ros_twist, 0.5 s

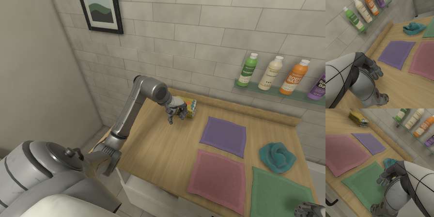R 465 -287 1001, 0 1 -100, 91 42 0, 54, tips 13 16 134, 25 86 135, 6 86 135, -11 87 131. L 557 268 1103, 0 1 -100, -94 34 1, 46, tips 13 -20 135, 25 -82 135, 6 -82 136, -12 -82 131. Base. Head 35 42. Camera 120 41 1609, 61 43 -67, 57 -82 0

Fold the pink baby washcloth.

right_twist: {linear: {x: -0.002, y: 0.009, z: 0.002}, angular: {x: -0.01, y: 0.00, z: 0.00}}
right_gripper: {position: 0.054}
right_thumb: {thumb_x: 0.000, thumb_y: 0.000, thumb_z: 0.000}
right_index: {index_x: 0.000, index_y: 0.000, index_z: 0.000}
right_middle: {middle_x: 0.000, middle_y: 0.000, middle_z: 0.000}
right_ring: {ring_x: 0.000, ring_y: 0.000, ring_z: 0.000}
left_twist: {linear: {x: -0.002, y: 0.010, z: -0.003}, angular: {x: -0.01, y: 0.00, z: 0.00}}
left_gripper: {position: 0.046}
left_thumb: {thumb_x: 0.000, thumb_y: 0.000, thumb_z: 0.000}
left_index: {index_x: 0.000, index_y: 0.000, index_z: 0.000}
left_middle: {middle_x: 0.000, middle_y: 0.000, middle_z: 0.000}
left_ring: {ring_x: 0.000, ring_y: 0.000, ring_z: 0.000}
cmd_vel: {linear: {x: 0.064, y: -0.192}, angular: {z: 0.364}}
head: {pan: 0.00, tilt: 0.00}
